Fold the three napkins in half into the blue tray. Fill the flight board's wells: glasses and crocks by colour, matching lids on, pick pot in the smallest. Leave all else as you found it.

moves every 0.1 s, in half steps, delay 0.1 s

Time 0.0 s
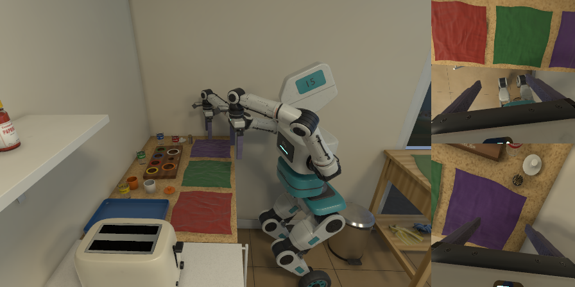C527 R487669614500600500485500599128e539628566 L523642502500600500484500599128e583589460

hold
R500496500 L500496500
R500488500e500488500 L500488500e500488500
R500478500e500476500 L500478500e500476500
R500468500e500466500 L500468500e500466500
R500458500e500460500 L500458500e500462500
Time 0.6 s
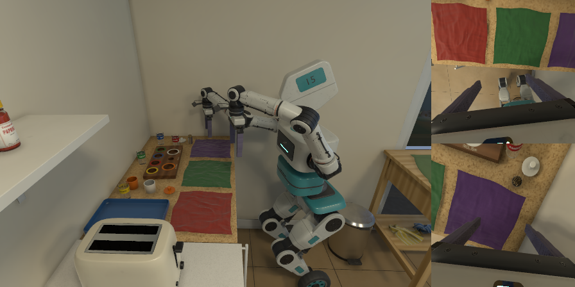C527 R487666614500600500485500599128e539625566 L523638502500600500484500599128e583587460

R500448500e501454504 L500448500e498458502
R500450500e500456502 L500450500e500458502
R500458502e500460500 L500458500e500458500
R500462500e500460500 L500462500e500458500
R500460500e500460500 L500460500e500460500
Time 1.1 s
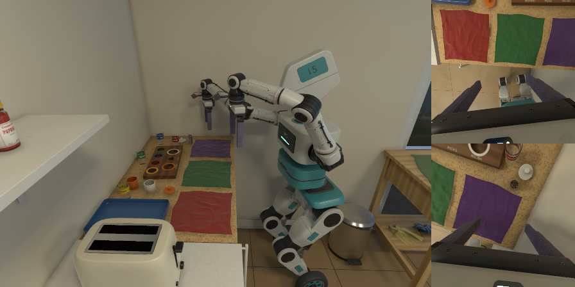C527 R487653614500600500485500599128e539613566 L523625502500600500484500599128e583576460

R500462500e500460500 L500462500e500460500
R500462500e500460500 L500462500e500460500
R500460500e500460500 L500460500e500460500
R500460500e500462500 L500460500e500460500
R500462500e500462500 L500462500e500460500
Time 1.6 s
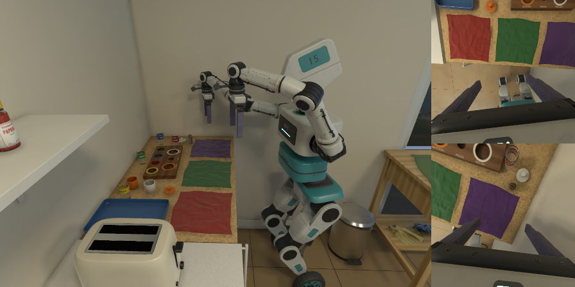C527 R487641614500600500485500599128e539602566 L523614502500600500484500599128e583564460

R500462500e500460500 L500462500e500460500
R500460500e500458500 L500460500e500460500
R500460500e500460500 L500460500e500460498
R500460500e500460500 L500460500e500460500
R500462500e500462500 L500462500e500460500
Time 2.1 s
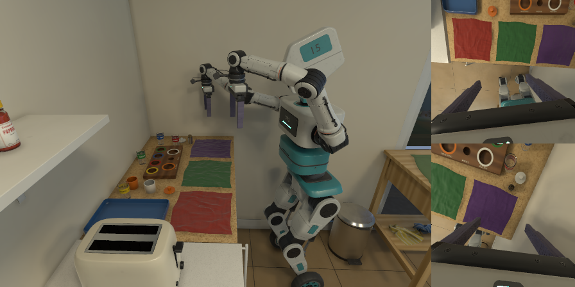C527 R487630614500600500485500599128e539591566 L523603502500600500484500599128e583553460

R500462500e500462498 L500462500e500460500
R500468500e500464498 L500466500e500460498
R500476500e499470496 L500476500e499466496
R500488500e500484498 L500490500e499482496
hold
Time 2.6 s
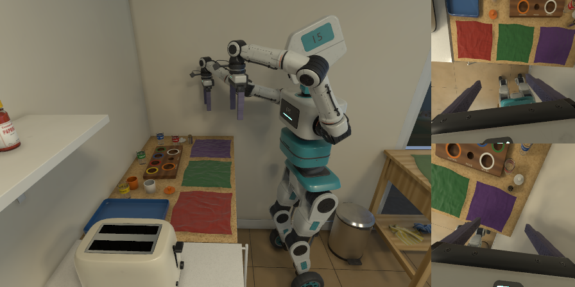C527 R487622614500600500485500599128e539581566 L523594502500600500485500599128e583542460

hold
hold
hold
L500498500
B500500503
B500500511
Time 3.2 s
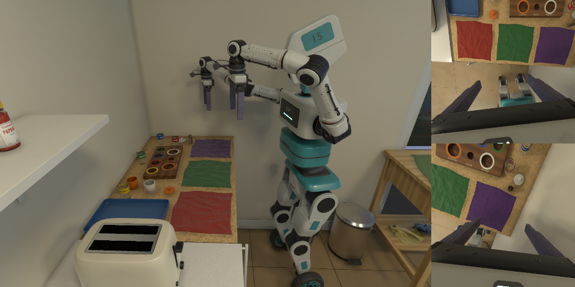C527 R487622614500600500485500599128e539580566 L523594502500600500484500599128e583542460

B500500523
R499500496 B500500534
L501500496 B500500544
B500500553
R500498498 B500500561
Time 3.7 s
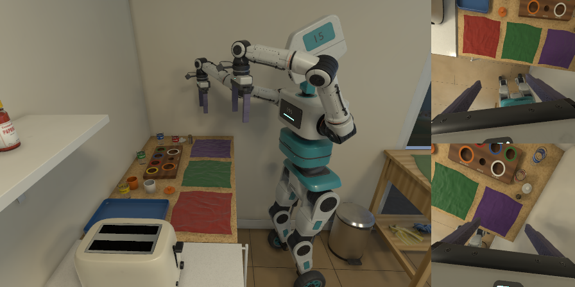C527 R480622600500600500475500597128e537580557 L527594492500600500475500597128e592542456

B500500567
B500500572
B500500575
B500500576
B500500576
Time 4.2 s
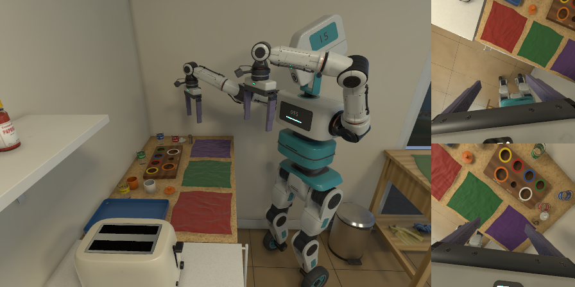C527 R470622559500600500450500587128e535580533 L543594468500600500450500587128e615542449

R500500500 B500500574
B500500571
B500500565
B500500558
B500500550
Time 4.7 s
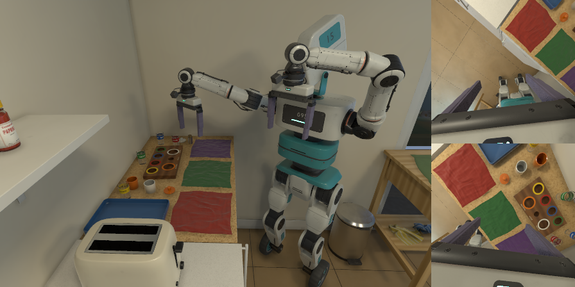C527 R470622515500600500428500570128e541580508 L567594447500600500428500570128e640542449

B500500542
R500500502 B500500531
B500500520
R498500502 B500500509
R496500503 L496500503
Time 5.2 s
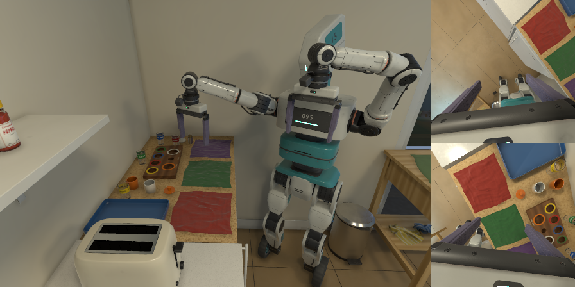C527 R476622493500600500419500559128e546580496 L581594440500600500419500559128e653542452

R498500502
hold
hold
hold
R498500500
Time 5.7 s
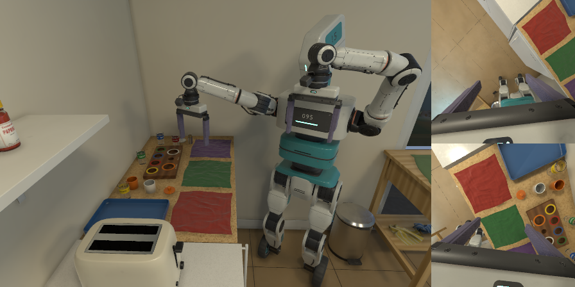C527 R476622493500600500419500558128e546580495 L580594440500600500419500558128e653542453

R496498499498502502500
R491496494495506505500
R484492491493508505500e494504501
R477486488489510508500e490510500
R471484485486512511500e492512500
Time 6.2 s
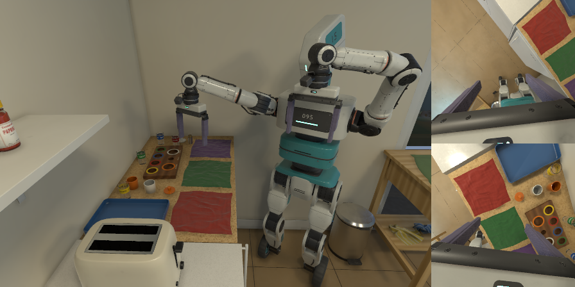C527 R474621491497600497421500561128e546580496 L581594440500600500419500558128e653542453

R466478480484514513500e492508502
R461472477483516516500e490510502
R458464473479516518500e490516500
R456458472476518521500e487518498
R455450468474518521500e485520499
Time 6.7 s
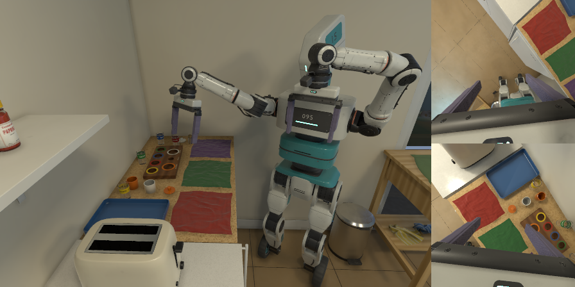C527 R464614486482597483430500572128e542583496 L580594440500600500419500558128e653542453

R454440464472516524500e486518501
R457432459468514525500e486518501
R462424452466512525500e484522501
R471416447466510525500e484524501
R482412440466506525500e486526501
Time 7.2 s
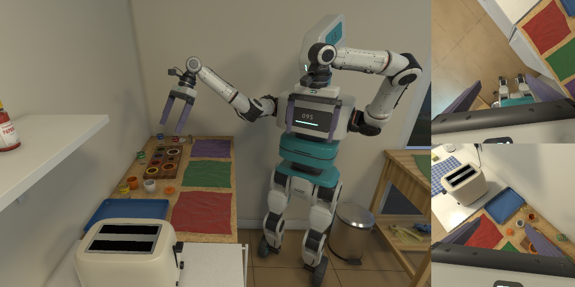C527 R452596475458582462441507581128e538589496 L580594440500600500419500558128e653542453

R495408434464500523500e484528503
R510408427463494521500e481530506
R529414419465490519500e484530503
R548420411469484516500e483532505
R565432404472478516500e483532505
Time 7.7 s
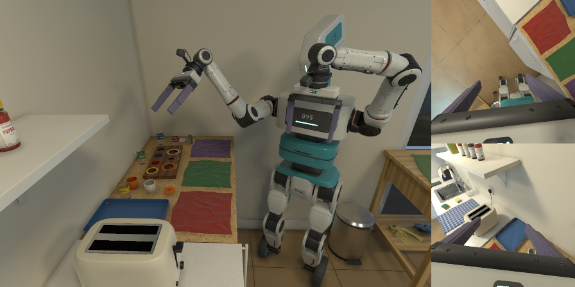C527 R453572456444556439438521576128e534596497 L580594440500600500419500558128e653542453

R566454408481472518500e478540510
R549476417493466526500e461540522
R534492432504466530500e451530532
R534496446507478525500e455516531
R540500454509490517500e468502525
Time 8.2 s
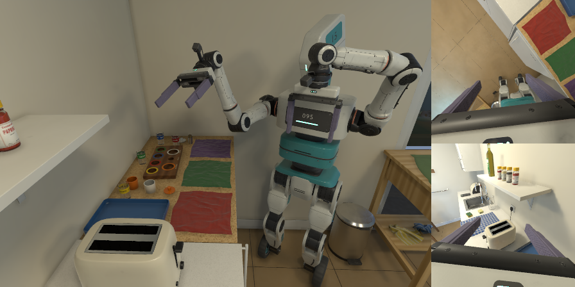C527 R467561433453538420418513555128e525604502 L580594440500600500419500558128e653542453

R543510457510496510500e474496521
R537526460513498506500e474498525
R526544464515498503500e474494523
R519554470517498503500e474496525
R517560482519496504500e472492526
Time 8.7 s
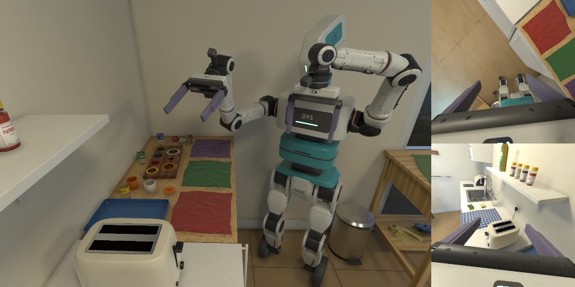C527 R477566421452542423415499552128e517604508 L580594440500600500419500558128e653542453

R516564497525490505500e470494534
R511566512530486506500e467488539
R506568521531486504500e468486543
R503572528531486502500e471484538
R500572531528488499500e474488536
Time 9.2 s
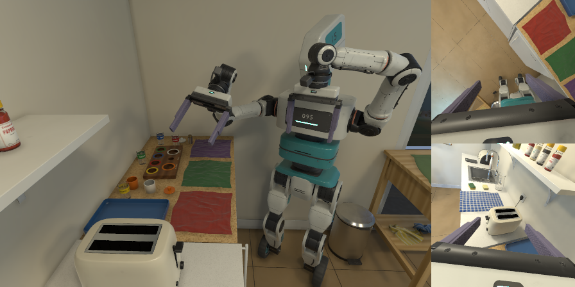C527 R481584421456558431411482542128e509601517 L580594440500600500419500558128e653542453

R496570533526492497500e478492533
R495568536526494497500e481490530
R495562536524494495500e485492525
R494552534519496494500e487494525
R494544530517496495500e490492520
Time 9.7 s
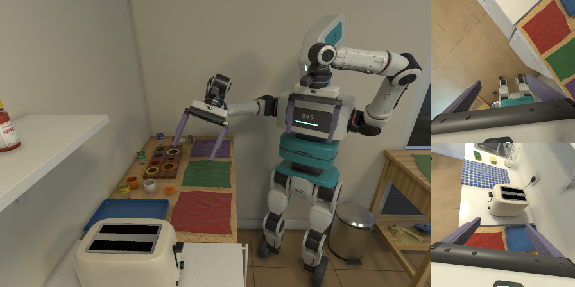C527 R480603430462574445408475530128e503599527 L580594440500600500419500558128e653542453

R495536525513498495500e492496514
R498528519509498496500e494498511
R500518512507498497500e497496507
R500508508e498498502
Re498496502
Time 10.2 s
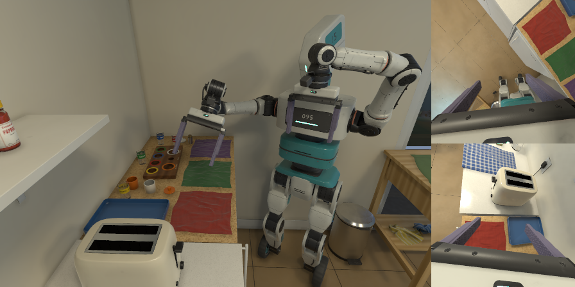C527 R479612436466582453406476525128e501598531 L580594440500600500419500558128e653542453

hold
hold
hold
R521500502504496499495 L500506492500494500495
R546502505509494496486 L499514482500486500486
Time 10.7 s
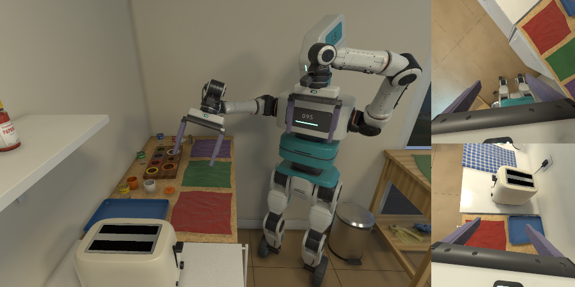C527 R479613437467582453406476525128e501598532 L580594440500600500419500558128e653542453

R568504505513490495500 L499520472500480500500
R581508507515488495478 L497522466500474500478
R585508510517486493500 L497522464500474500500
R586506512517486493491e516482477 L497524464500474500491
R585506510517486493500e514468487 L497524466500474500500
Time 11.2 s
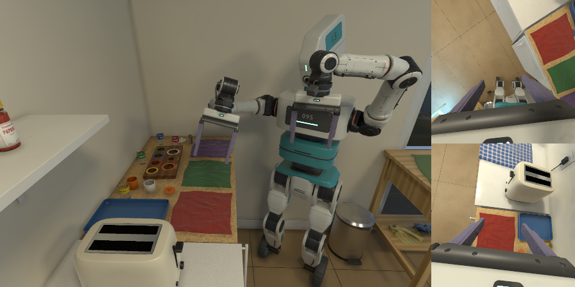C527 R497614439475588461403478513106e504596527 L580599432500600500409500541106e652544450

R585506510517486493491e516460487 L497524466498474500491e498516480
R586506512517486493500e519458484 L497524464498474500500
R586506512517486493491e522456486 L499524464500474500492
R584504512517486493500e525458483 L499524465500474500500e495518483
R584504512517486493492e529458480 L497522466500474500491e495522476
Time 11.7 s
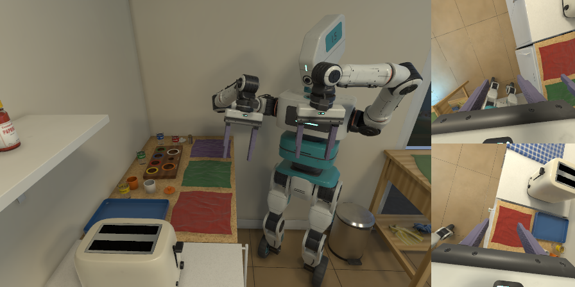C527 R521616442485595473402483496079e508586523 L579606422500600500401500517080e650548446

R585506510517486493500e533458479 L497524464500474500500e494520481
R585506510517488493491e536466477 L497524464498474500491e493516487
R584504512517488493500e538470474 L497524464498474500500e495520485
R584504512517486493492e540474474 L497524466500474500492e494524479
R583504510517486493500e544474473 L497524464500474502500
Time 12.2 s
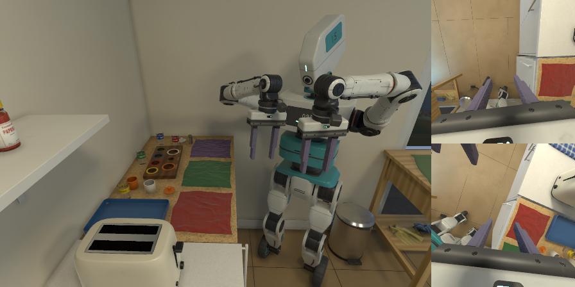C527 R545617445493599487402491482062e518575517 L579613413500600500400500492062e648554440

R582504511515486493496e544480473 L497522466500474502496
R565502508511490494500e534492477 L499518474500480500500
R542502506509494496500 L499512484498486500500
R521500504506496497500 L498506490e498508492
hold
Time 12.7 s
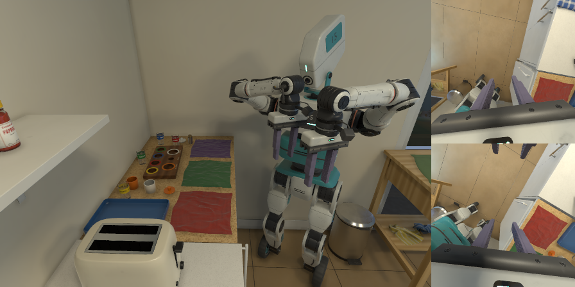C527 R564618447499600500404499471050e528571510 L578618405500600500404500471050e646558437

L500500500500500500500
hold
B501500500
B509500500
B524500500
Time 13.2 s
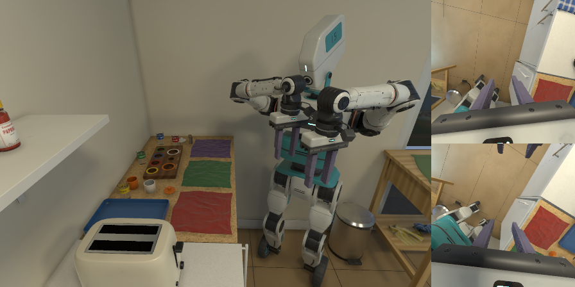C527 R564618447500600500405500470050e528572509 L578618404500600500405500470050e646559436

B540500501
B549500501
B550500501
B543500500
B529500500
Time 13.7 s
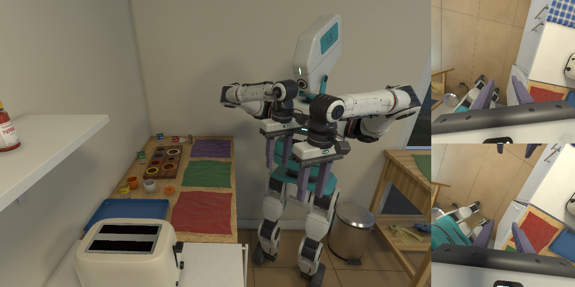C527 R552618430500600500405500470050e516572492 L566619387500600500405500470050e634559420

B512500500
hold
B499500500
B501500500
B504500500
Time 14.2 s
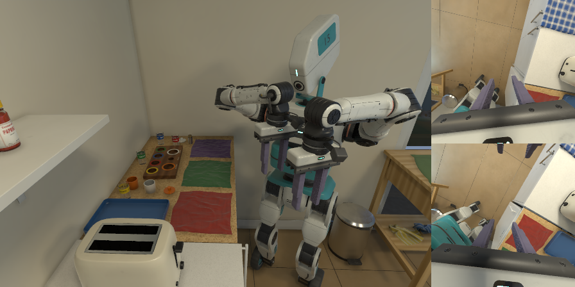C527 R548618424500600500405500470050e512572486 L562618381500600500405500470050e629559413

B505500500
B506500500
B507500501
B507500501
R500502498 B508500500
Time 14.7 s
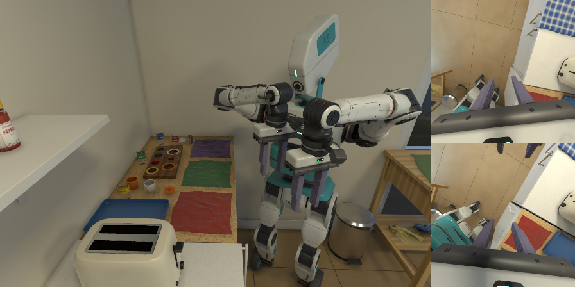C527 R547618422500600500405500470050e510572483 L560618379500600500405500470050e628559411

B509500500
B509500500
B509500500
B510500500
B510500500
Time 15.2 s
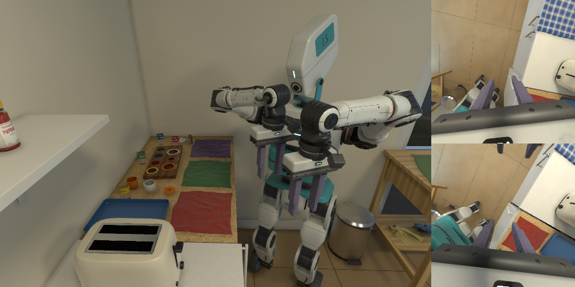C527 R544618417500600500405500470050e507572479 L557618375500600500405500470050e625559407

B510500500
B510500500
B511500500
B511500500
B510500500
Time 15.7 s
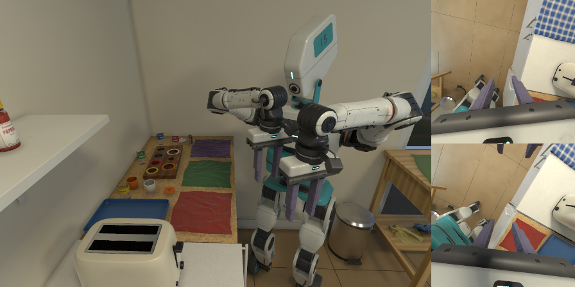C527 R540618413500600500405500470050e504572475 L554618370500600500405500470050e622559403

B510500501
B509500501
B509500500
B508500500
B508500500
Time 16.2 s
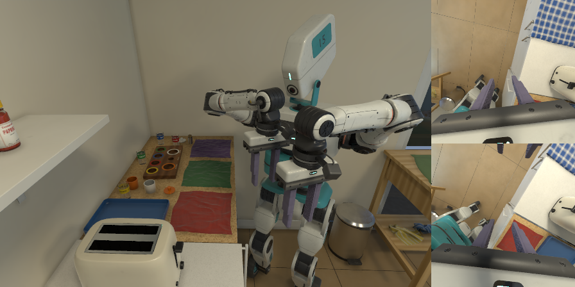C527 R537618408500600500405500470050e501572470 L551618365500600500405500470050e619559398

B507500500
B506500500
B505500500
B505500500
B504500500
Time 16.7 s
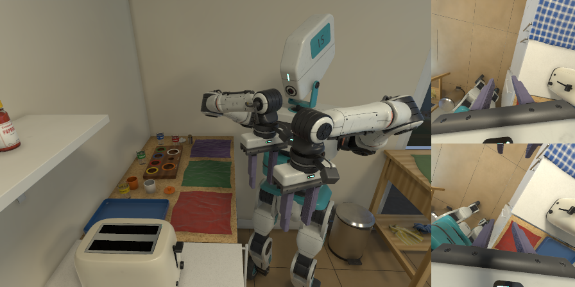C527 R535618405500600500405500470050e499572467 L549618362500600500405500470050e617559395

hold
B501500500
hold
hold
B501500500
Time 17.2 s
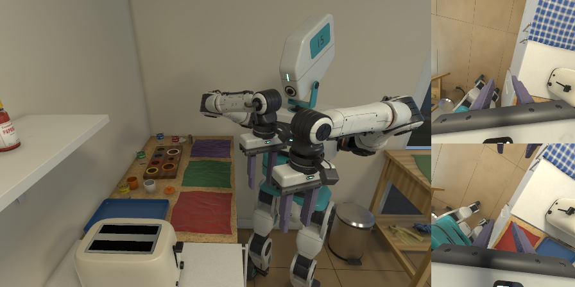C527 R535618404500600500405500470050e498572466 L548618362500600500405500470050e616559394

B502500500
B503500500
B503500500
B503500500
B503500500
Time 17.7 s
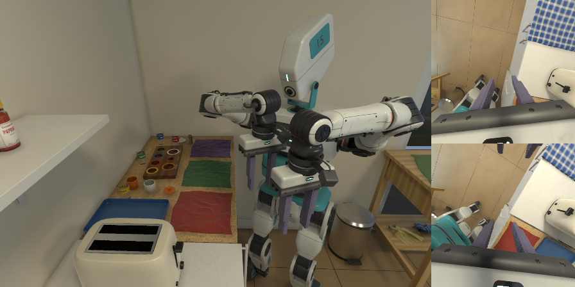C527 R534618403500600500405500470050e497572465 L548618360500600500405500470050e615559393

B504500500
B505500500
B505500500
B505500500
B505500500
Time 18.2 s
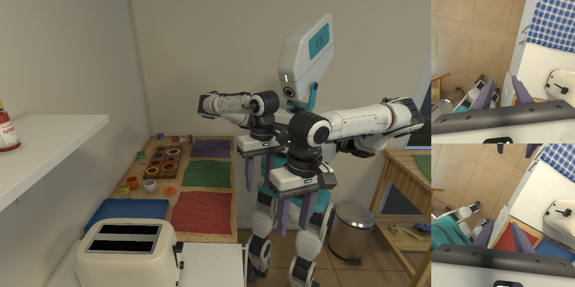C527 R532618401500600500405500470050e496572463 L546618358500600500405500470050e614559391

B505500500
B505500500
B505500501
B495500501
B488499501
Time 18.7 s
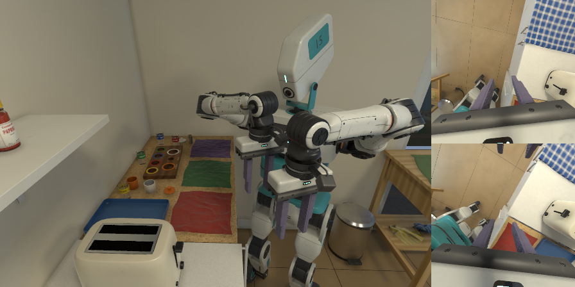C527 R532618400500600500405500470050e495572462 L545618357500600500405500470050e613559389

B489499499
hold
hold
hold
hold
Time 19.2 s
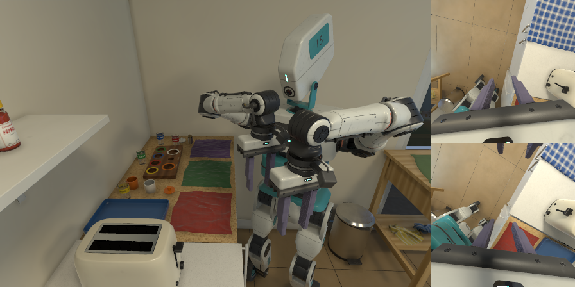C527 R533618402500600500405500470050e497572465 L547619359500600500405500470050e615559393

hold
hold
hold
hold
hold
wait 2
